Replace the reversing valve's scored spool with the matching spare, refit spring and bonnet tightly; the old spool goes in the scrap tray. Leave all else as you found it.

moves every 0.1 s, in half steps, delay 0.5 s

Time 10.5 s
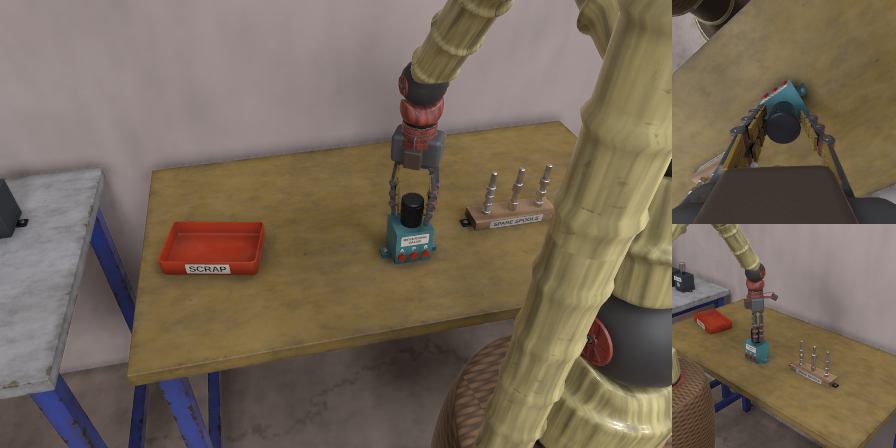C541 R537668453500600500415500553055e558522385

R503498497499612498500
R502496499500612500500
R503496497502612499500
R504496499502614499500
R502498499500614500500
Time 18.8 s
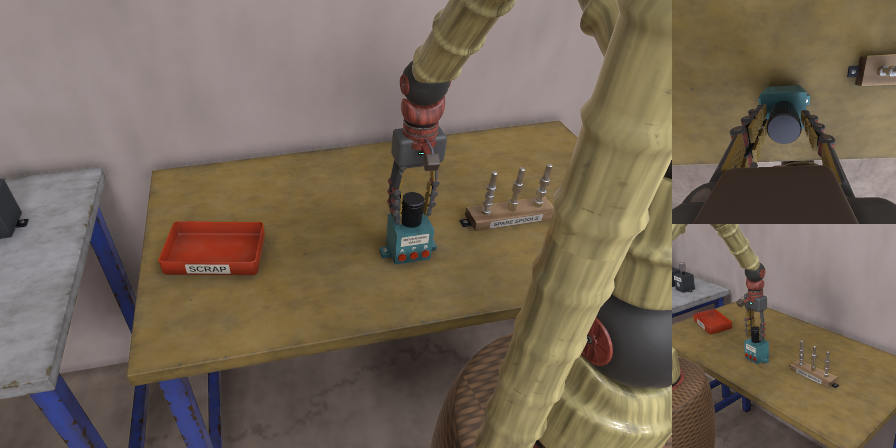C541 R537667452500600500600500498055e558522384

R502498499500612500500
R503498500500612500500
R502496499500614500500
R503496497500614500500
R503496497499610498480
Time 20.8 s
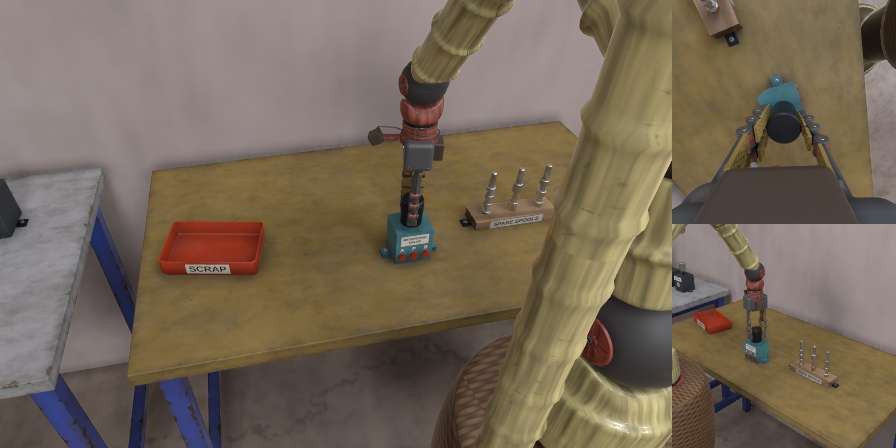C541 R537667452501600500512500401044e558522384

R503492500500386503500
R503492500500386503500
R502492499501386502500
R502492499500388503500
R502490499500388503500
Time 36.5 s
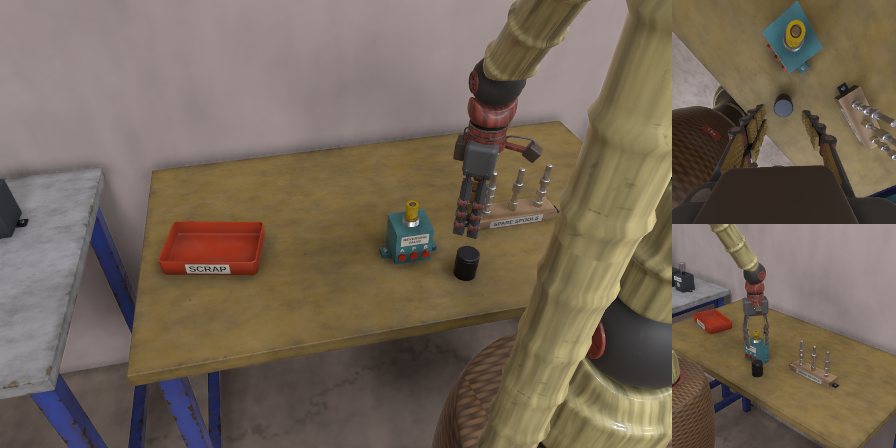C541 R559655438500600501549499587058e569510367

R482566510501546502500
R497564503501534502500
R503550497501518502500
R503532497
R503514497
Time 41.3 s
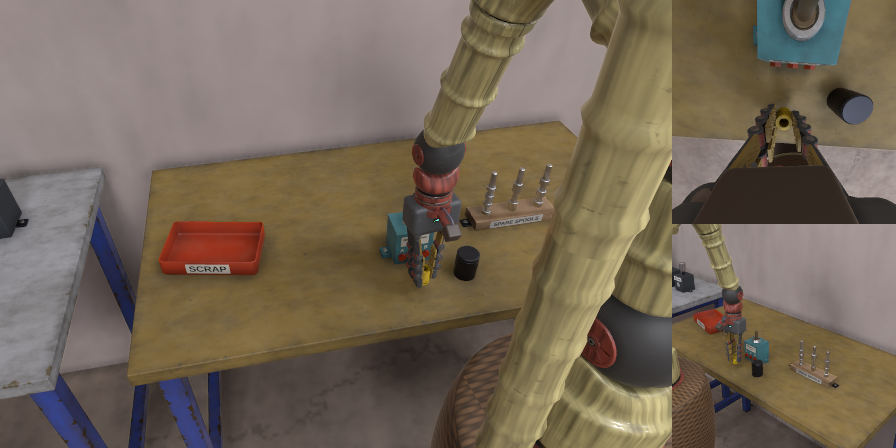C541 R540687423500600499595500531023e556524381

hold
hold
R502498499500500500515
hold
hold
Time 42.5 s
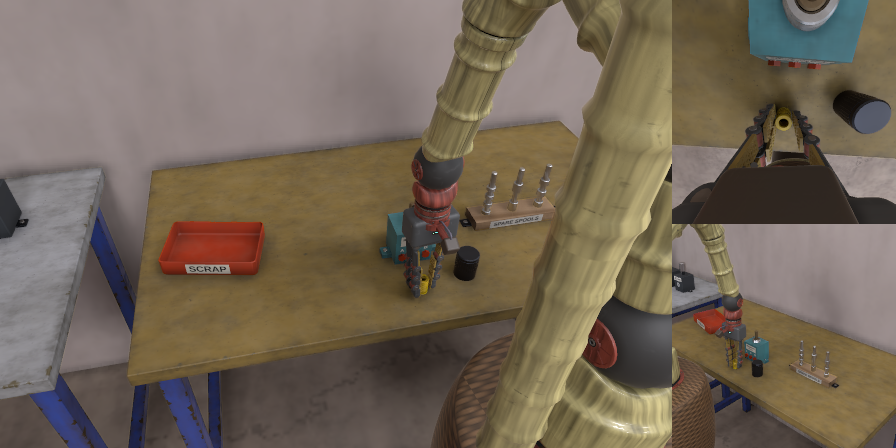C541 R540691423500600500595500531030e555526383

R502484499
R502468499500502500492
R502442499501504502500
R502422499504512502500
R501404502515534502500
R503400503525554502500
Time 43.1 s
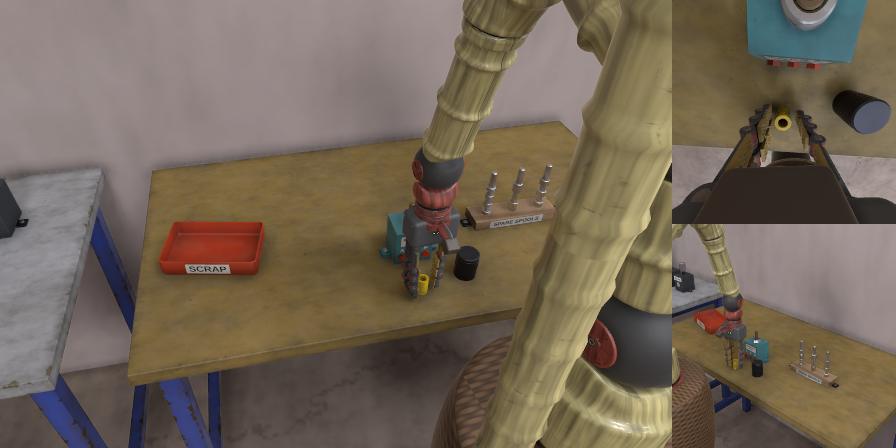C541 R540690423500600500595500531038e555526383

R502412506527560500500
R501428510526558499500
R499440517526558496500
R498456525525560492500
R496470535526562488500
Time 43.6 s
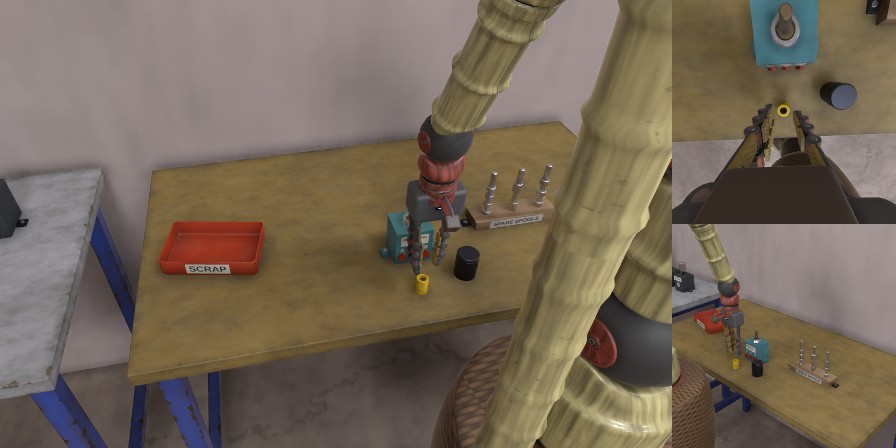C541 R540670424500599511600500508030e561513363

R494478542527564485500
R492484552528572481500
R492488558529580475500
R490490556523578472500
R491492550518572471500
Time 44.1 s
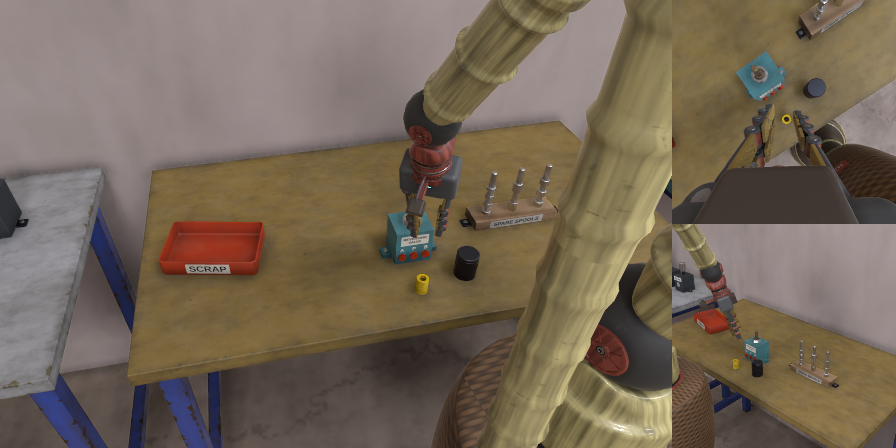C541 R539656429517594531589499455030e563512349

R493494546513568470500
R494498542511566470500
R495510534506556473500
R498528523503538482500
R502542509501520492500
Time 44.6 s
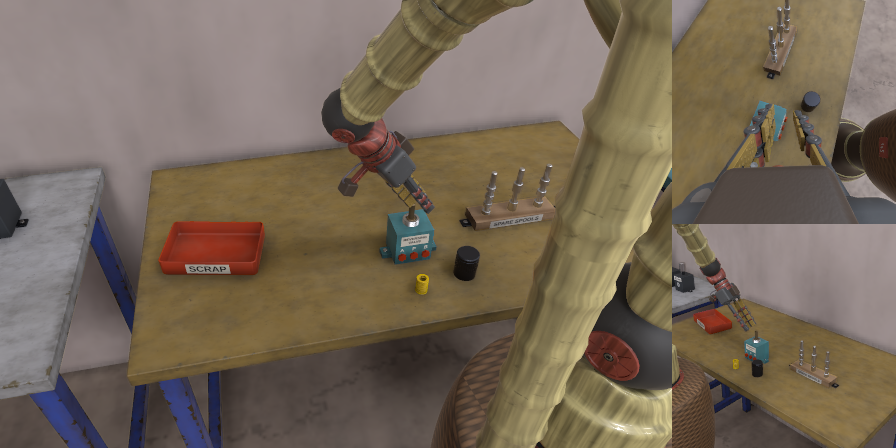C541 R536652444557579525541499409030e544526367

R504546499500508497500
R505544496
R503536497500500500500
R502524499
R502510499
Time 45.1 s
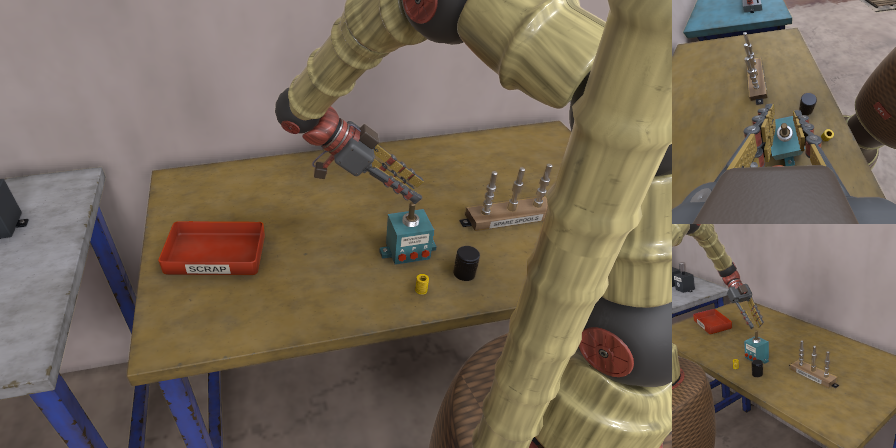C541 R534657453576564499499500400030e530544388

hold
hold
R504496499501500502470
R503498500
hold
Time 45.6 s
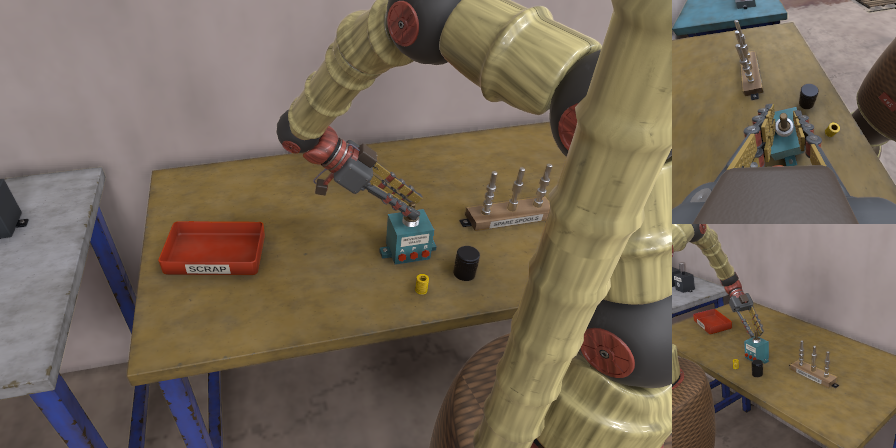C541 R535666452577564498498500400030e527550392

hold
hold
R503496497
hold
hold
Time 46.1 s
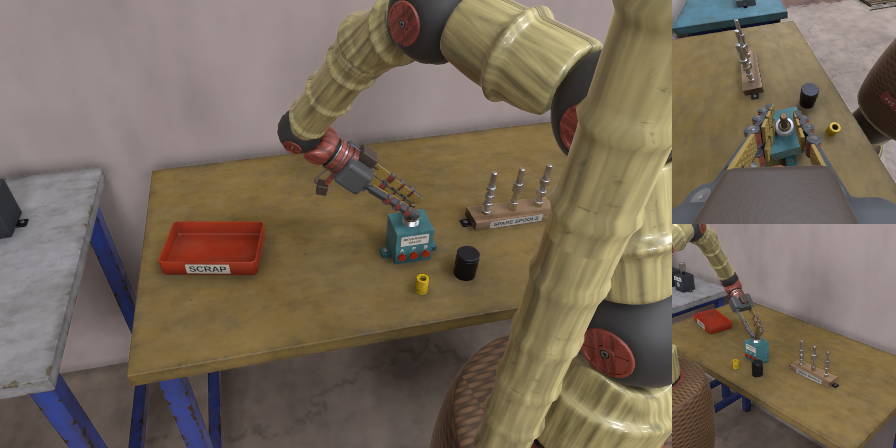C541 R535666453577564499498501400029e528550392

hold
hold
R503496497
hold
hold
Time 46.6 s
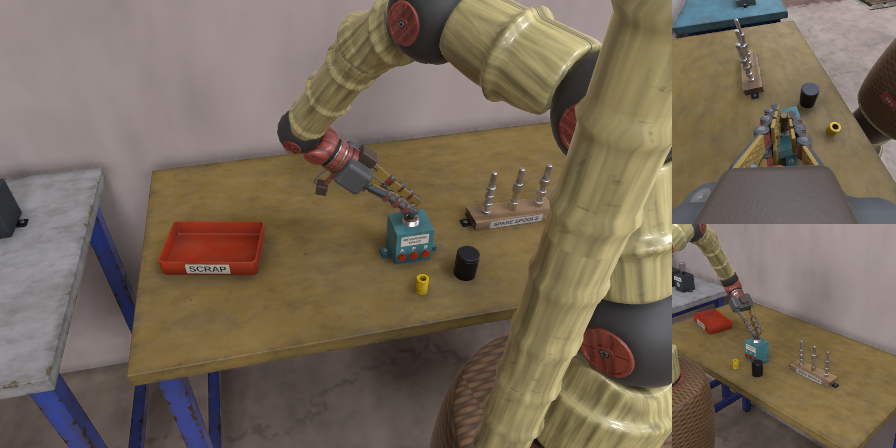C541 R535666453577564499498501400011e528550391

R503484497
R503472497
R503458497
R500444497
R500432497
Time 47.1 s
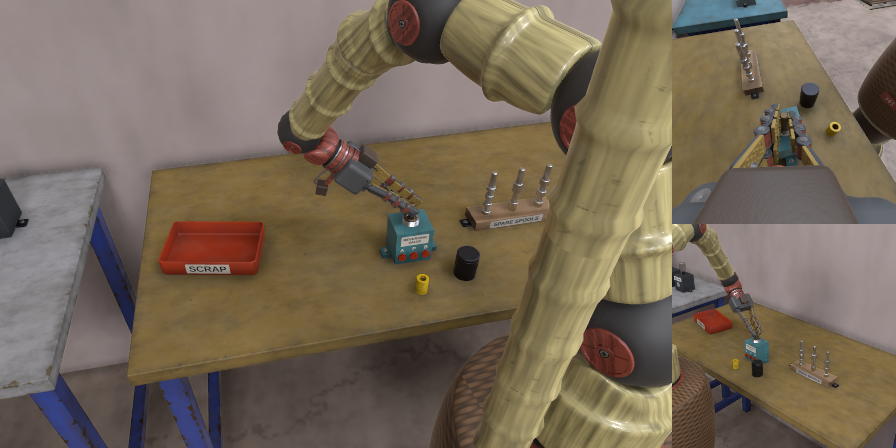C541 R535666452576564499498501400011e528550391

R496410498
R497400500
R497402500499500498500
R497420500
R497444500
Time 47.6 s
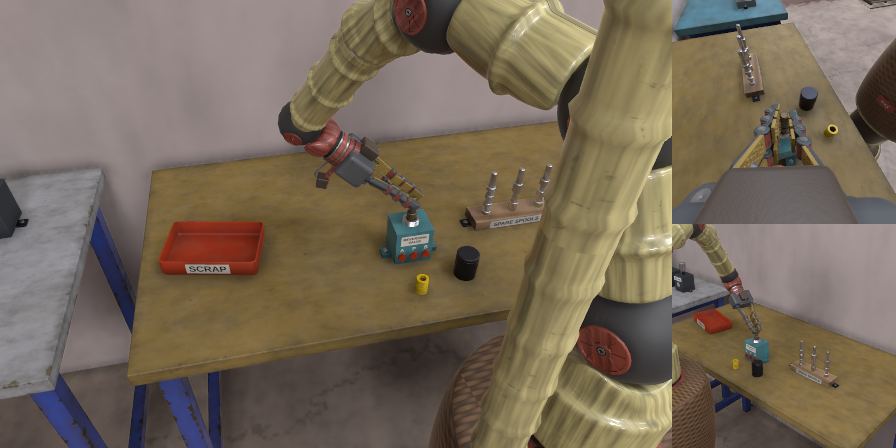C541 R535659452576565499498501400011e530544388

R506492500
hold
hold
hold
R492496494501498504500
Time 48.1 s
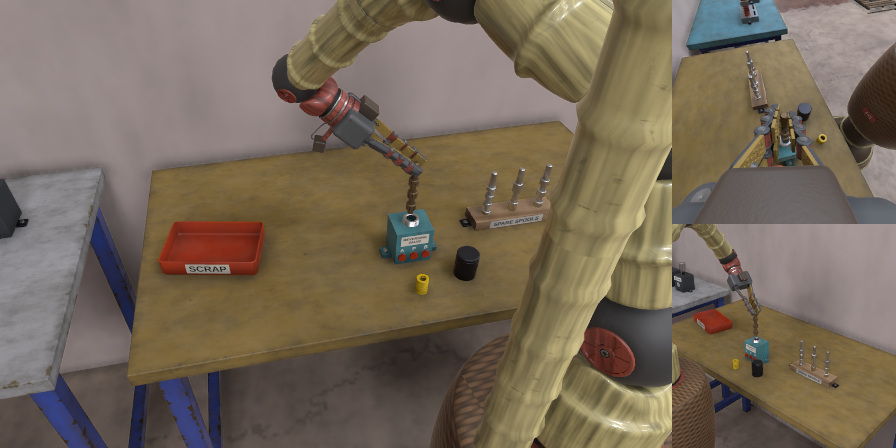C541 R534639452576565499498500400011e534535383

R478496496501498507500
R452498497499496514500
R429502498500496521500
R412502497500494527500
R404502496499492530500
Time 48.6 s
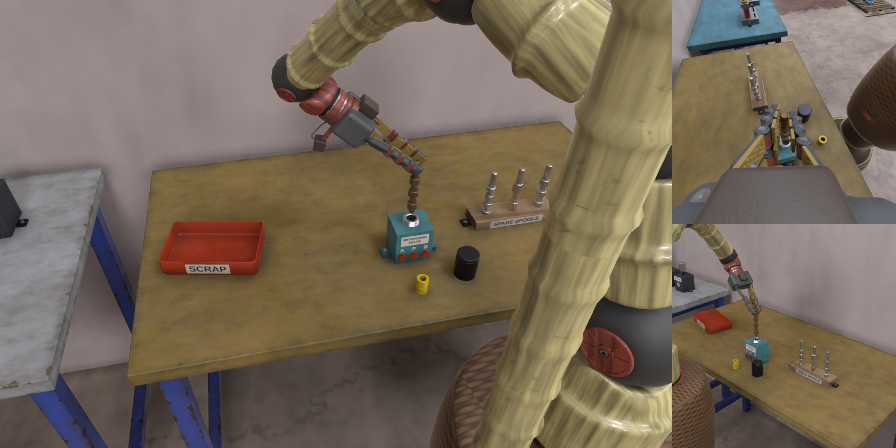C541 R534640452576565499498500400011e533536383

R398502496499492530500
R397504494499492530500
R397506497498492528500
R397508497498492528500
R397512497497492527500
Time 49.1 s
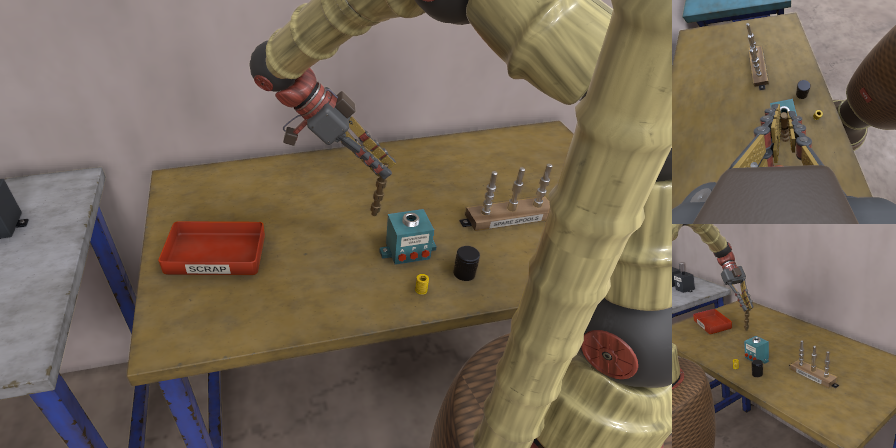C541 R517641452565576501502500400011e531535382

R397514494497492527500
R398514496497492527500
R400512495497492527500
R400514495497492527500
R398514496497492527500
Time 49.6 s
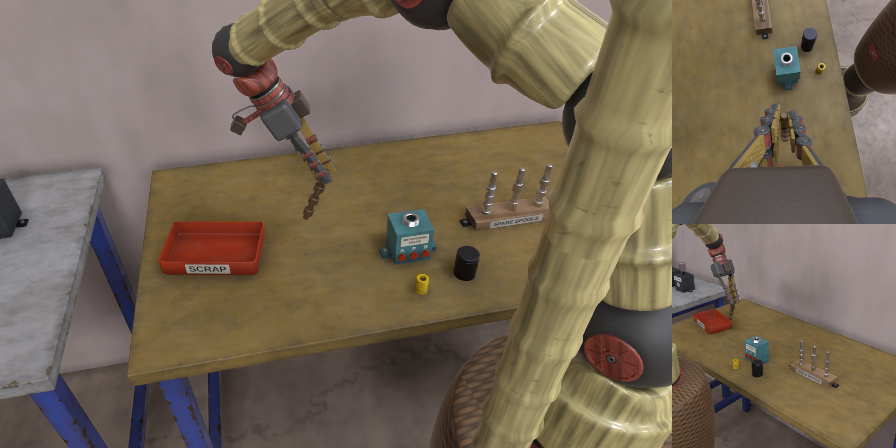C541 R486644451542591504511500401011e524536380

R397514494495492525500
R398514496495492525500
R407512496494492524500
R421510497496494522500
R445506498498496515500
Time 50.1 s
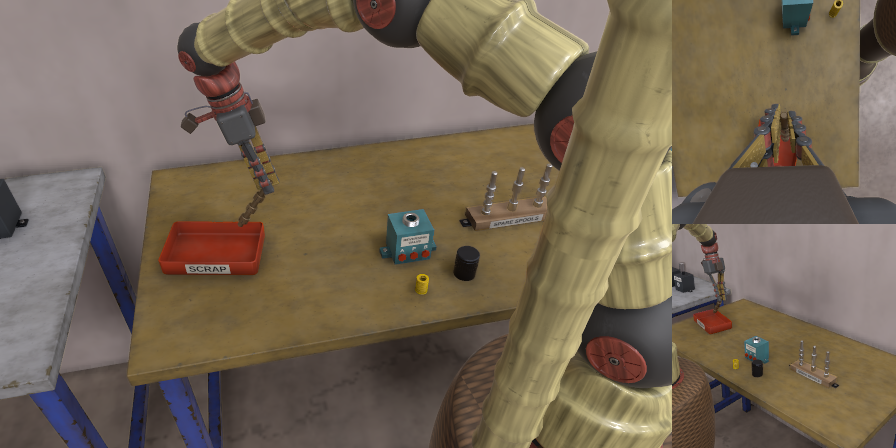C541 R458648451520598504518500402011e516542382

R468500496499498511500
R486498496
hold
hold
hold
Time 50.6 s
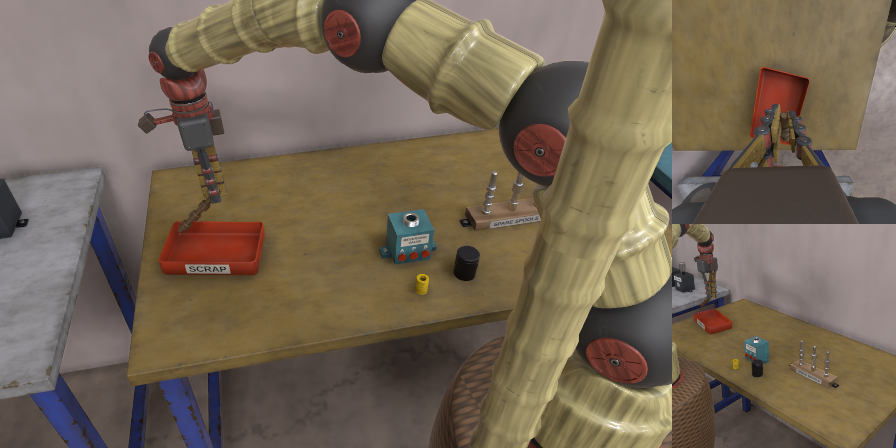C541 R435652451503600500524500403011e509549385

hold
R500508500500498500500
R498522501
R494544502498496501500
R490558504500496503500
R494564502
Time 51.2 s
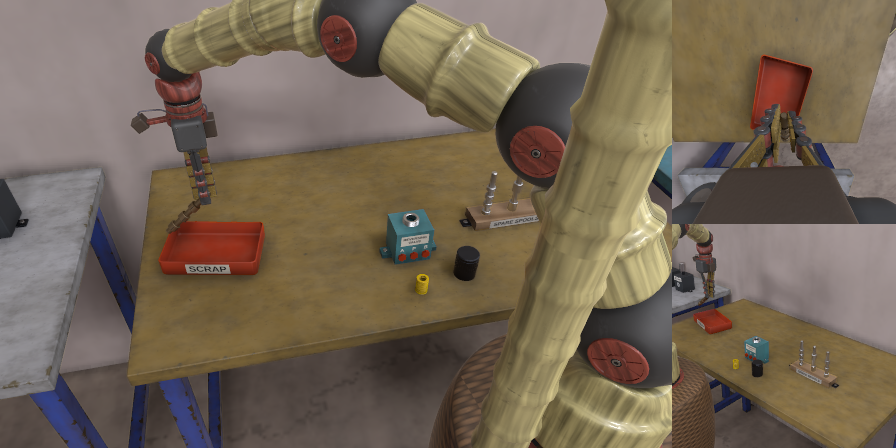C541 R433653450500600500524500403011e509550385

R498558501
R502544499
R506534498
R514530501499500508500
R522528504496500517500
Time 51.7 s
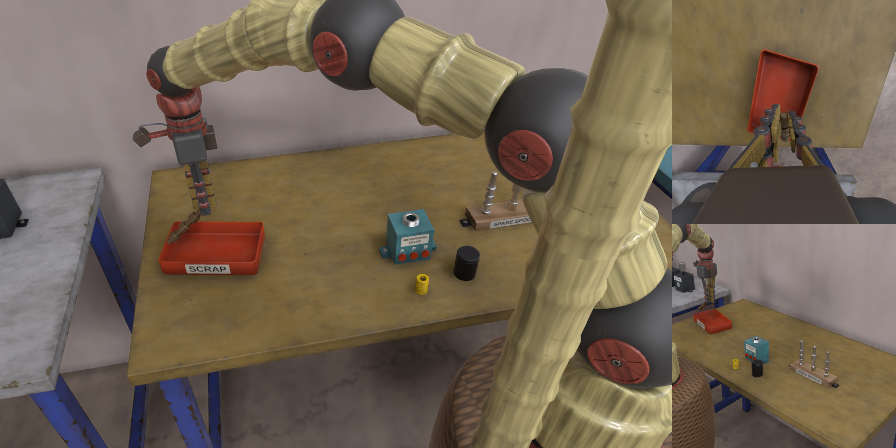C541 R430664451500600499527499404011e505558388

R528532505493500525500
R532542506491500526500
R530548503491500526500
R524548503491500523500
R518538500493500517500
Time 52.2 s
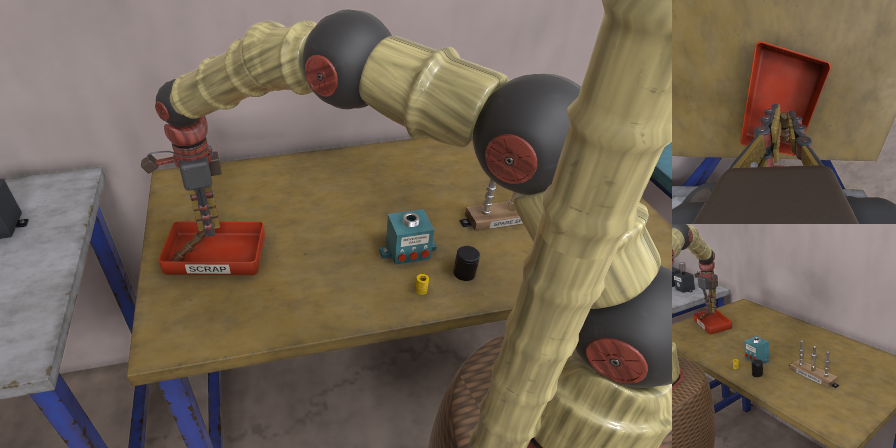C541 R431676452496600499527500404011e507560390

R513528497497500508500
R509518495500500503500
hold
R505504496
hold
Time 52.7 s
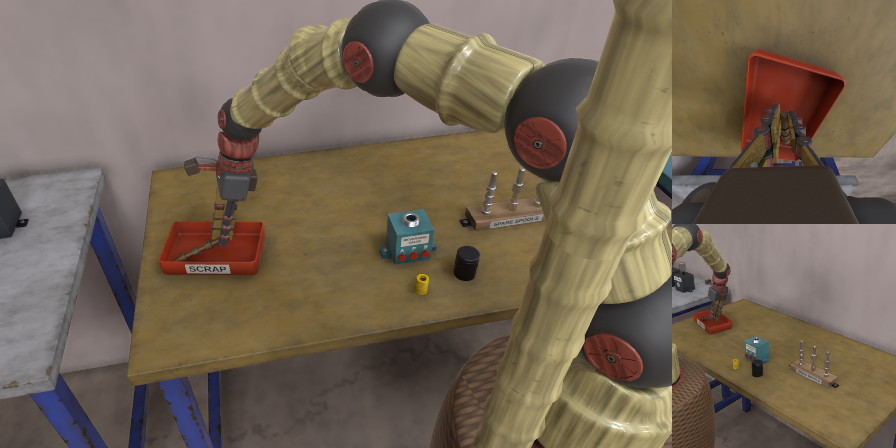C541 R437686454469595491527500404011e517562395

R505502496500500494519
hold
hold
hold
hold
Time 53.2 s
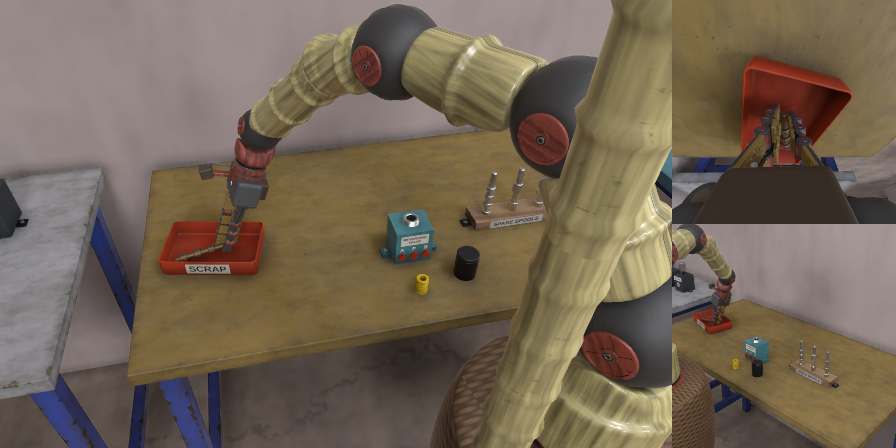C541 R438689454465593490527500404011e518563396

hold
hold
hold
hold
hold
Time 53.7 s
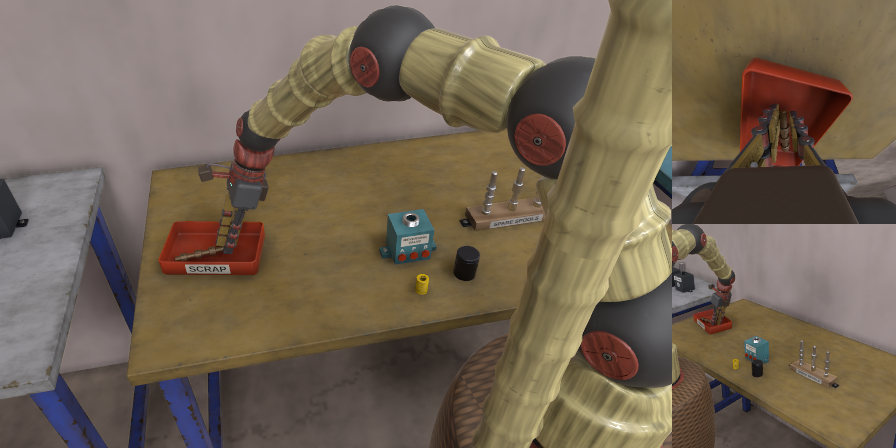C541 R438690454466594490527500404019e517563396

R502484499
R502468499
R504440499500498500500
R507418499502494499503
R514400501502482496500
R523394502502468493500
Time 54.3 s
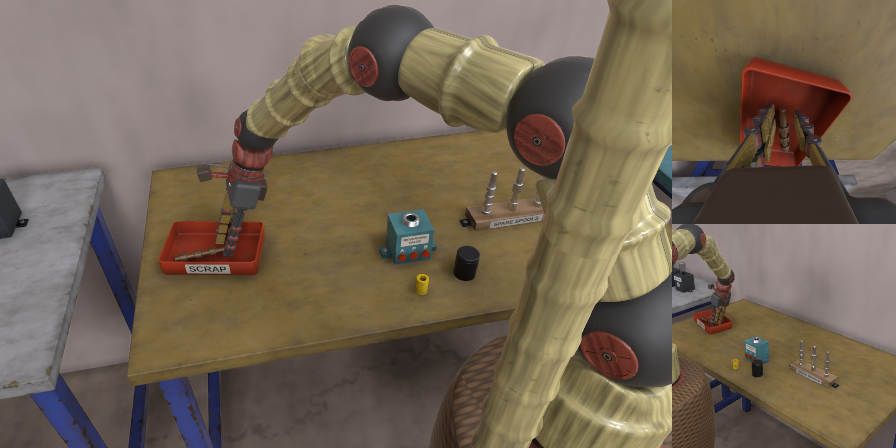C541 R438689454467594490527500404030e517562395

R535396504505458490500
R549404508505454490500
R570420510505456490500
R590440512503460492500
R603464514505468493500
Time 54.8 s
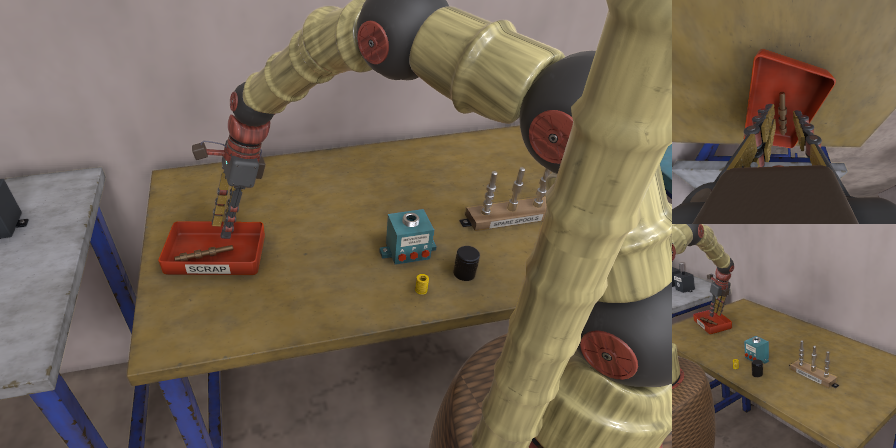C541 R439673454469594490533500406030e520554392

R609482516503472495500
R612492516502476496500
R612494516502478496500
R612494516503478495500
R612494516505476496500
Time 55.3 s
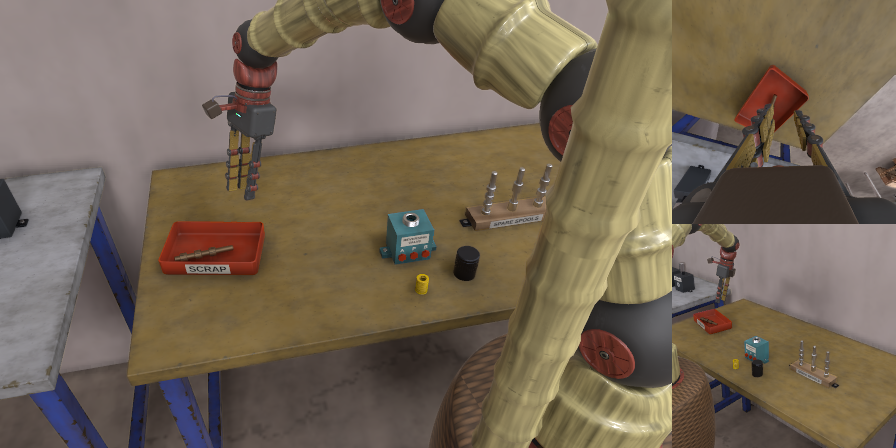C541 R457651457482597485568501426033e529540390

R609494516505476496500
R612496516503478497500
R611496518503478497500
R611496518505478496500
R609492516505478496500
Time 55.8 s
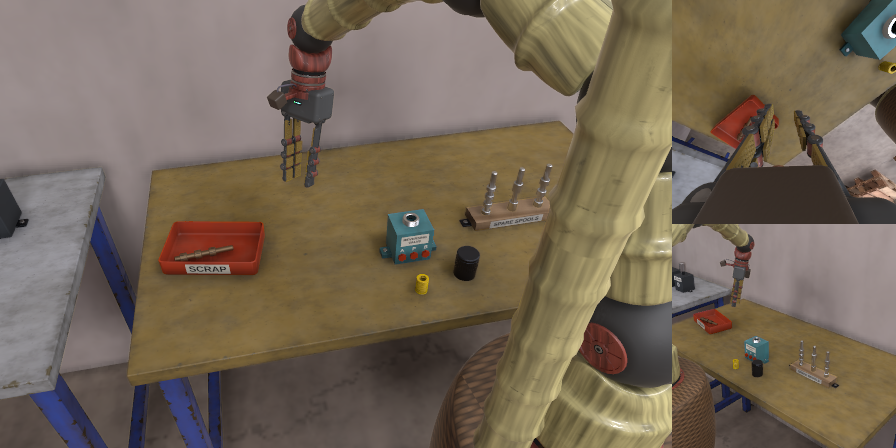C541 R483649461488598484580500441033e539535389

R611494515505478496500
R609494516506478498500
R611496518504478499500
R611494518503478497500
R611496518505478496500
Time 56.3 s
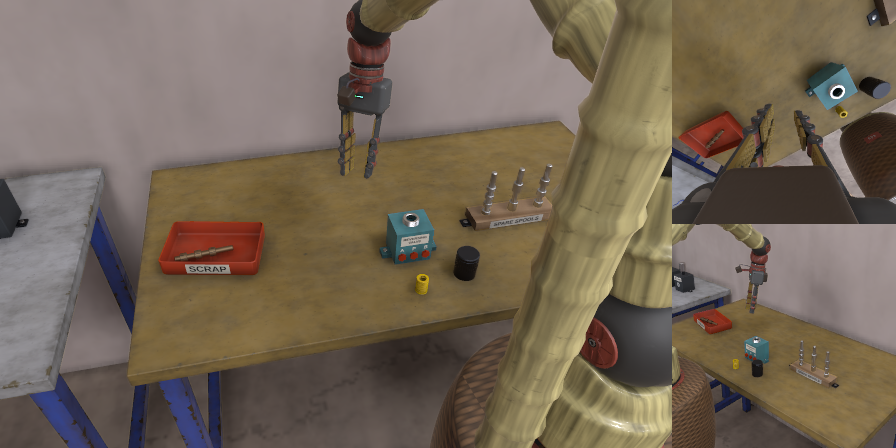C541 R515648466493599487592501460033e554530388

R608494517506478498500
R609494516504478499500
R609494516504478499500
R608494517506478498500
R608494517506478498500
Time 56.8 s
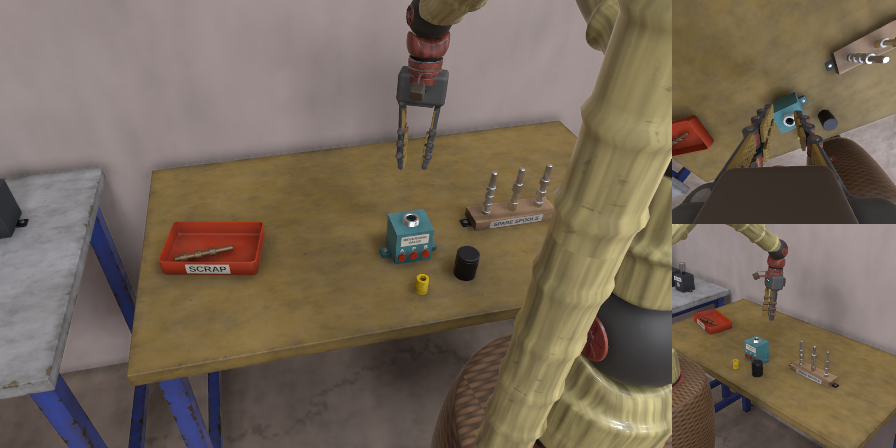C541 R544648470497599489598501480033e565528387

R608494517504478499500
R608494515504478499500
R607494516506478500500
R607494516506478500500
R605498517507478499500
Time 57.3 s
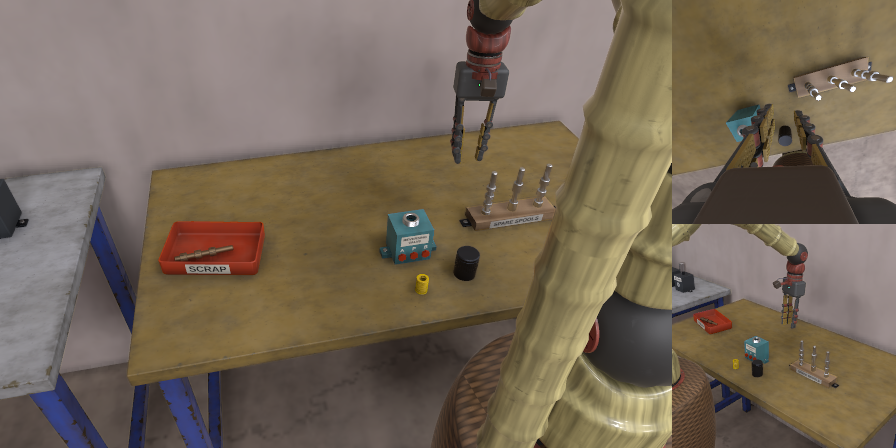C541 R573647475499600494600501500033e576527388

R593510515506480498500
R576526511504484499500
R546548505
R520562501502496499500
R502560499
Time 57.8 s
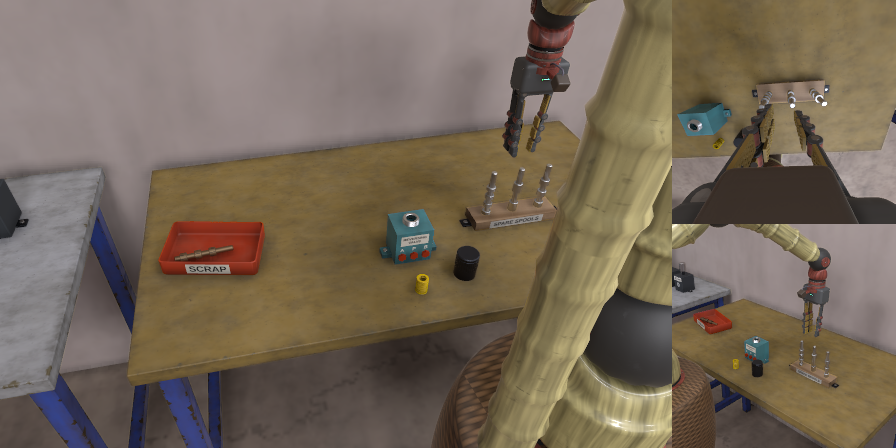C541 R600646479499600497598501519033e585528389

R497550497
R499536496
R499526496
R497510497
R497500497
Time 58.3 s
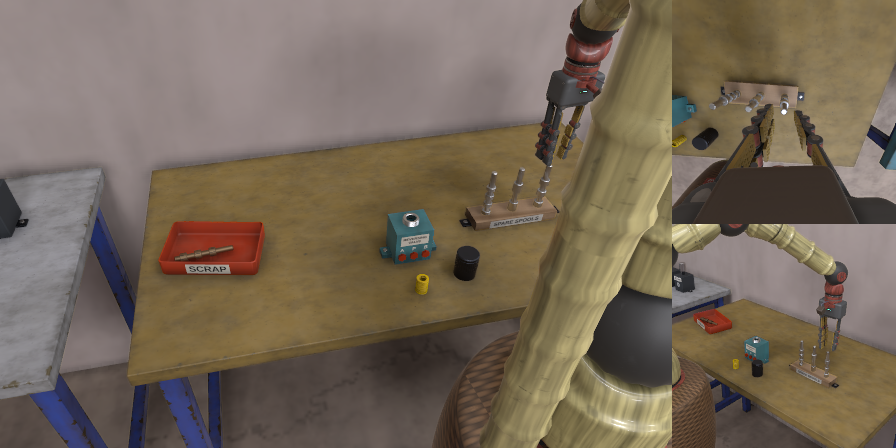C541 R617656482499600499595501530033e593534395

hold
Re498532494
Re496532495
hold
R499496498500500500467
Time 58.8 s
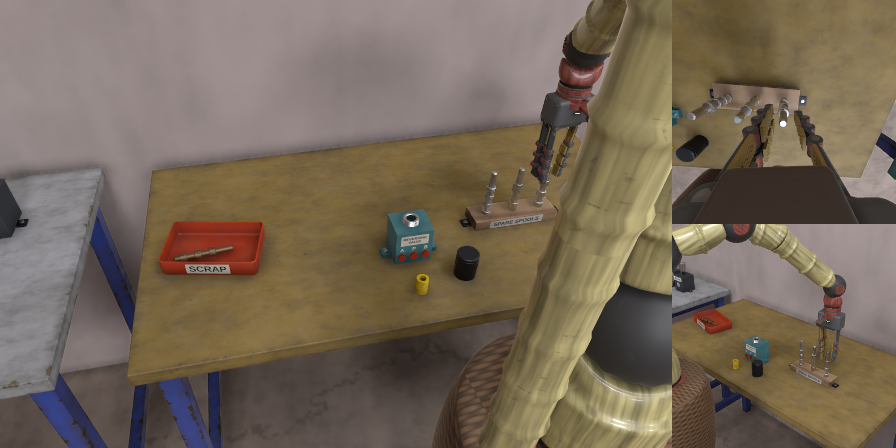C541 R617666482500600500595500530033e594538398

hold
hold
hold
hold
hold
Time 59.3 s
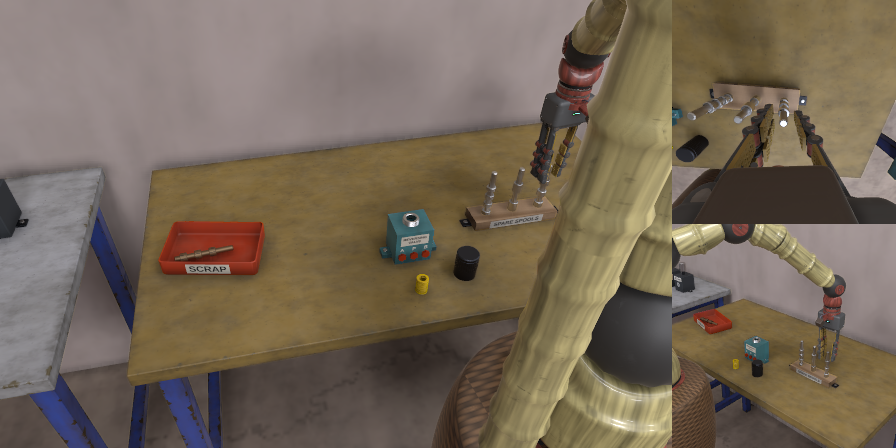C541 R617666482500600500595500530033e594539397

hold
hold
hold
hold
hold
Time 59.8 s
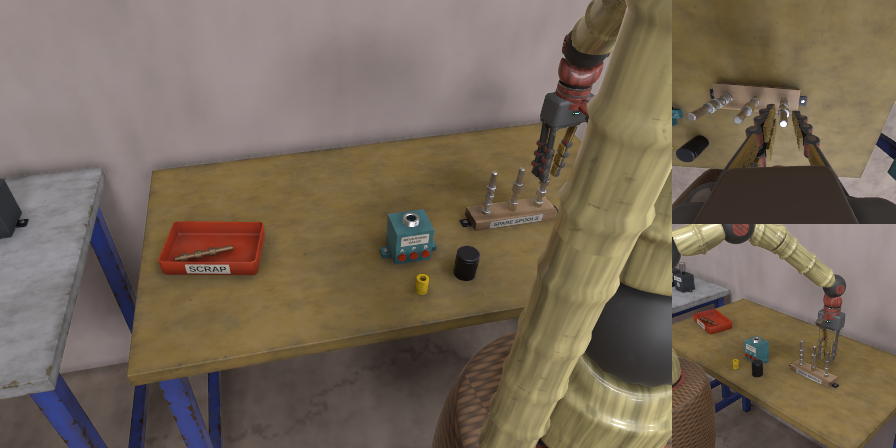C541 R617666482500600500595500530023e594539397

hold
hold
hold
hold
hold
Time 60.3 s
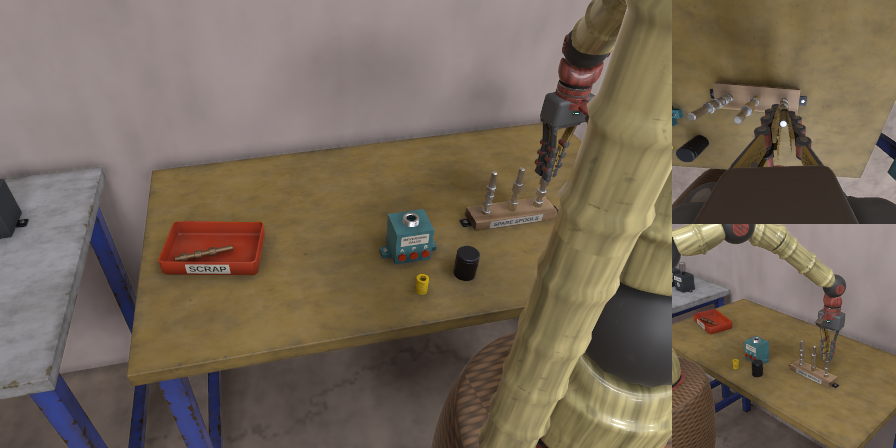C541 R617666482500600500595500530010e594539397

R495496497
hold
Re496522493
hold
hold
R497484497
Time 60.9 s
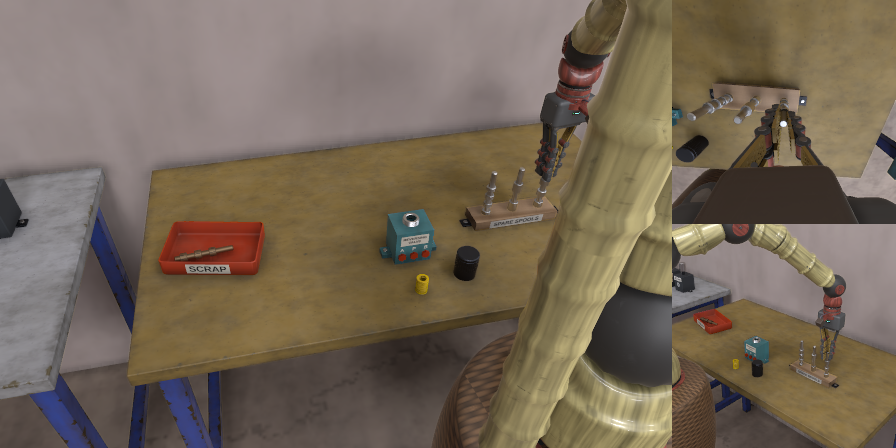C541 R617666482500600500595500530009e594539397

R497470497
R497452497
R497440497
R499418498
R499400498
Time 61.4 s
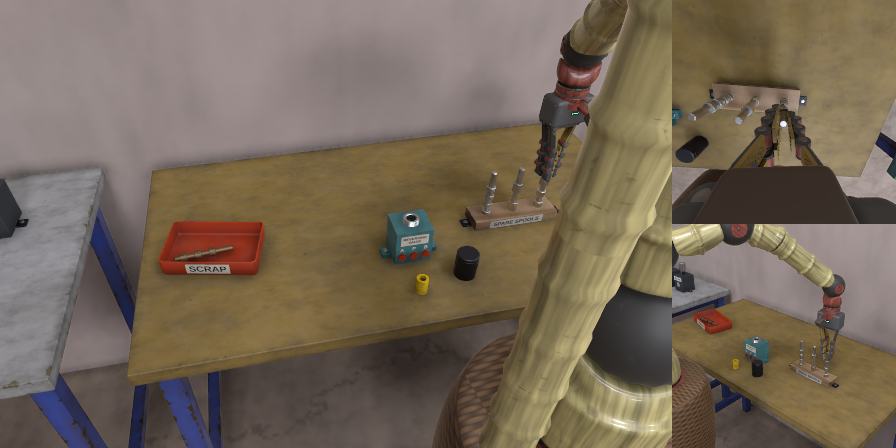C541 R616666482501600500595499530009e593540396

R497390497
R489392494
R461412483
R431438473
R408468464
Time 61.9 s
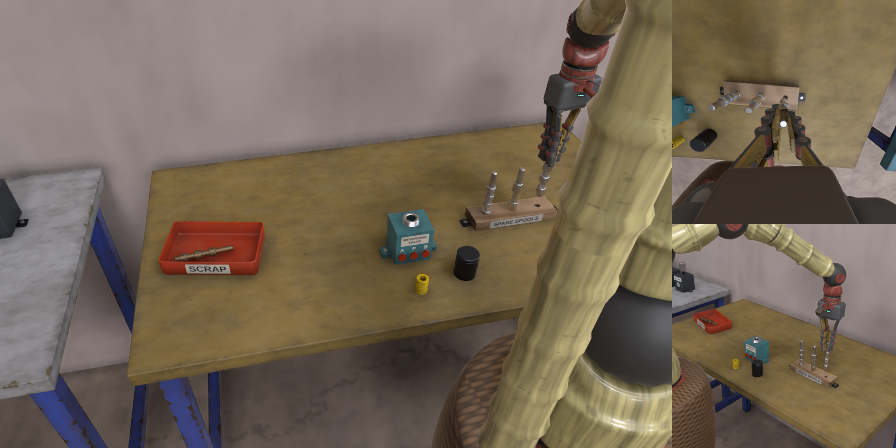C541 R616650482500600500595500530009e592532391

R398486459
R395496459
R398496459
R398496459
R398496459
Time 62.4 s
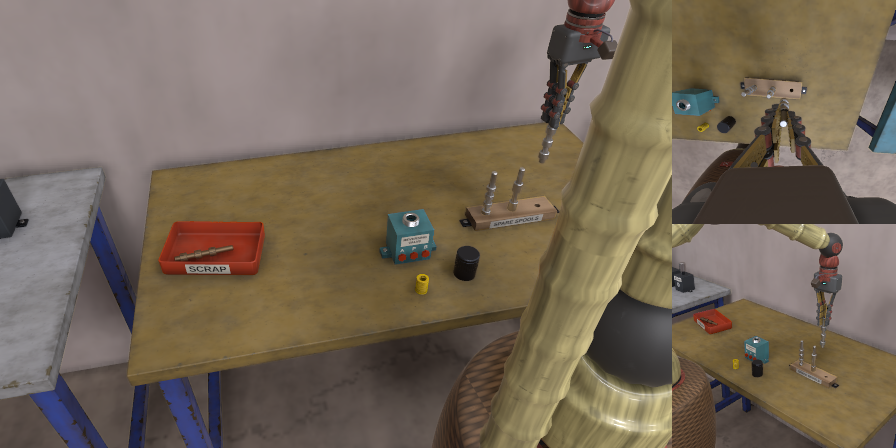C541 R606629478500600500595500530009e585522380

R398496459
R398496459
R398496459
R398498459
R401504459
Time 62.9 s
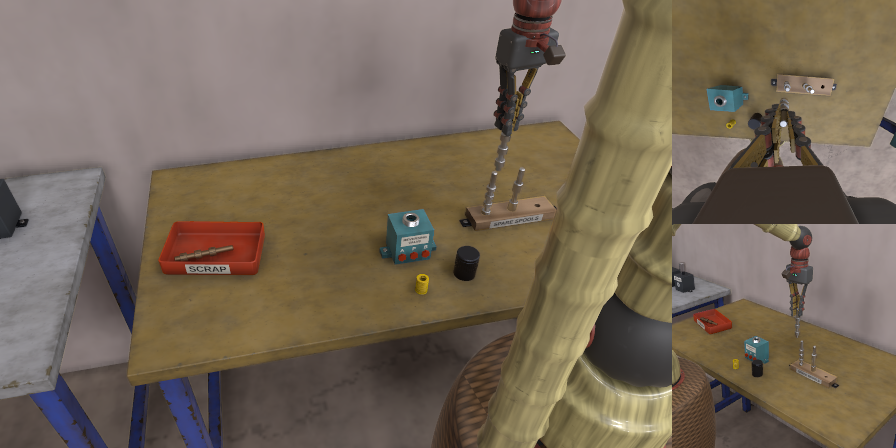C541 R581628469501600500595499530009e577518372

R405512461
R426536469498500501500
R453556480
R481556490
R497538497
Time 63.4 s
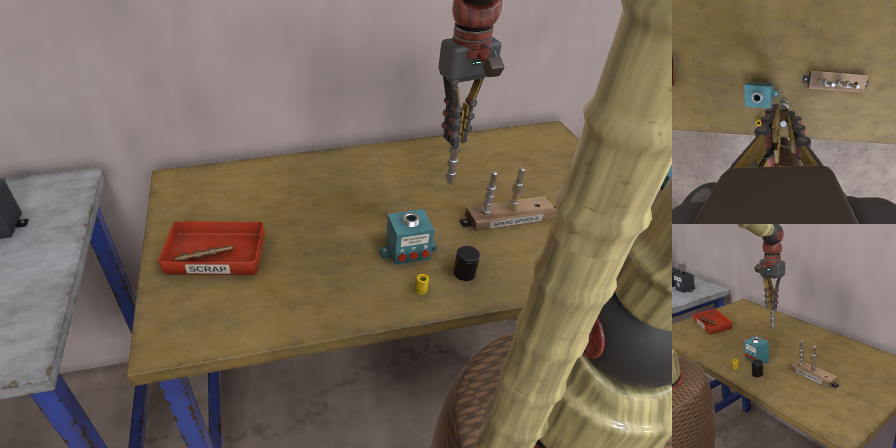C541 R551629458500600500595499530009e568516364

R503514497
R503502497
hold
Re500522494
hold
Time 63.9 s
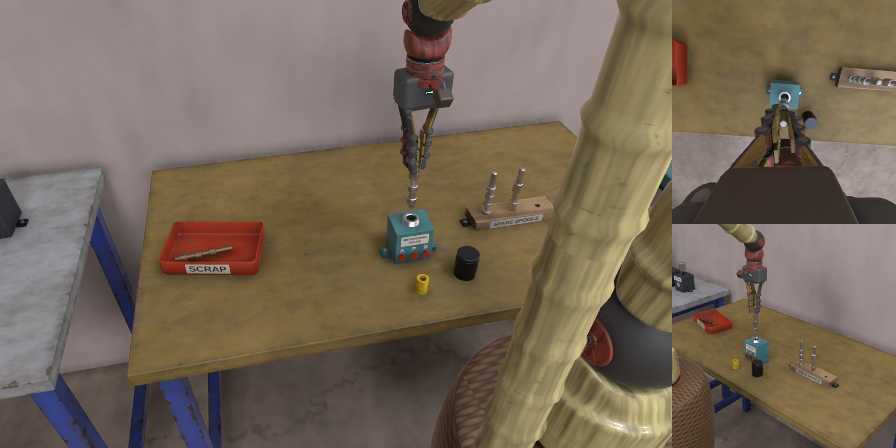C541 R536640452500600499595500530009e563518366

hold
R504504499
R504514499
R504522499
R504524499
